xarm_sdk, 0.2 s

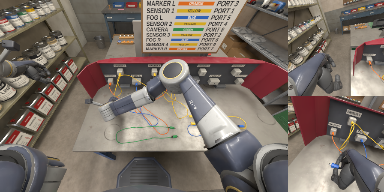R 450 218 869, 8 37 -93, 98 -22 0, 2, tips 18 34 106, 18 58 108, 6 44 63, -10 41 57, -21 41 51. L 473 447 1104, 19 -33 -93, -87 -50 0, 15, tips 18 -26 106, 17 -69 107, 6 -44 74, -10 -41 66, -22 -40 59. Base. Head 0 52. Camera 108 3 1435, 61 0 -79, 0 -100 0
right.set_servo_cartesian([450.4, 217.8, 869.2, -179.9, -22.1, 77.4])
right.set_gripper_position(15)
right.move_thumb(17.7, 34.3, 105.6)
right.move_index(18.3, 58.1, 107.6)
right.move_middle(6.4, 43.9, 63.3)
right.move_ring(-9.6, 40.7, 57.0)
right.move_little(-21.4, 41.2, 51.3)
left.set_servo_cartesian([472.6, 446.7, 1103.9, -180.0, -22.1, -60.0])
left.set_gripper_position(135)
left.move_thumb(17.6, -25.8, 106.0)
left.move_index(17.3, -68.6, 107.5)
left.move_middle(6.3, -43.5, 74.3)
left.move_ring(-9.9, -40.6, 66.1)
left.move_little(-21.6, -39.5, 59.3)
base.move(0.0, 0.0, 0.0)
head.move(-0.1, 52.0)

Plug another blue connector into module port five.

right.set_servo_cartesian([450.4, 218.4, 875.1, -179.8, -22.0, 77.4])
right.set_gripper_position(0)
right.move_thumb(18.7, 42.8, 101.1)
right.move_index(20.3, 47.0, 101.6)
right.move_middle(6.4, 44.3, 62.7)
right.move_ring(-9.8, 40.9, 56.9)
right.move_little(-21.1, 41.7, 50.9)
left.set_servo_cartesian([473.0, 447.0, 1103.4, -179.9, -22.1, -60.0])
left.move_index(17.2, -69.3, 107.6)
left.move_middle(6.3, -43.5, 74.4)
left.move_ring(-10.0, -40.7, 65.5)
left.move_little(-21.2, -39.6, 59.1)
base.move(-0.1, 0.0, 0.0)
head.move(-0.3, 52.0)
